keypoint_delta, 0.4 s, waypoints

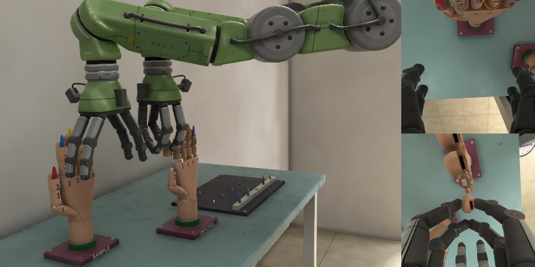R -88 174 903, 0 100 0, 75 0 -66, 13, tips 19 -15 146, 18 15 146, -18 6 146, -18 -5 146. L -174 178 782, 1 100 0, 54 0 84, 126, tips 18 74 147, 18 -74 147, -18 -74 147, -18 74 147. Base. Camera 1185, -1 16 99, 100 3 0

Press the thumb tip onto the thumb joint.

R501501499511499492491499509t500513494i500481492m500482490r500518491 L499500500 B500500500
